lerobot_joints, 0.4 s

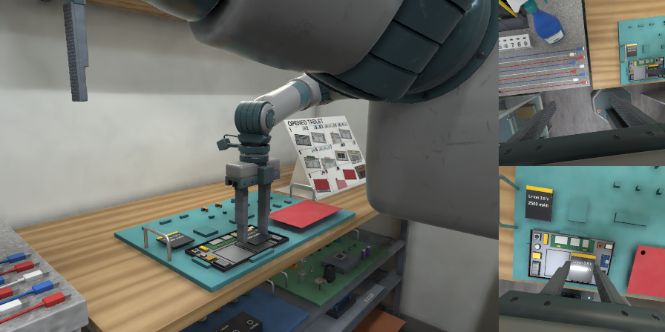R joints 87 25 -105 124 77 -78 -77, 446 -64 43, 1 0 -100, -3 -100 0, 57. L joints 123 67 -95 122 -65 104 -122, 439 366 350, 0 0 -100, 0 -100 0, 128. Torso joints 694. Base. Camera -35 497 345, 65 -74 -20, -75 -66 0
{"right_j1.pos": 86.9, "right_j2.pos": 25.3, "right_j3.pos": -105.3, "right_j4.pos": 124.5, "right_j5.pos": 77.2, "right_j6.pos": -77.9, "right_j7.pos": -77.4, "right_grip.pos": 45, "left_j1.pos": 123.0, "left_j2.pos": 67.1, "left_j3.pos": -95.2, "left_j4.pos": 122.1, "left_j5.pos": -65.4, "left_j6.pos": 104.3, "left_j7.pos": -122.4, "left_grip.pos": 100, "t1.pos": 694.5, "forward.pos": 0.0, "left.pos": 0.0, "turn_left.pos": 0.0}

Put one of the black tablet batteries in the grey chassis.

{"right_j1.pos": 85.7, "right_j2.pos": 25.2, "right_j3.pos": -106.1, "right_j4.pos": 124.6, "right_j5.pos": 76.0, "right_j6.pos": -77.5, "right_j7.pos": -76.9, "right_grip.pos": 43, "left_j1.pos": 122.9, "left_j2.pos": 67.2, "left_j3.pos": -95.2, "left_j4.pos": 122.2, "left_j5.pos": -65.5, "left_j6.pos": 104.2, "left_j7.pos": -122.4, "left_grip.pos": 100, "t1.pos": 695.0, "forward.pos": 0.2, "left.pos": 0.1, "turn_left.pos": 0.0}
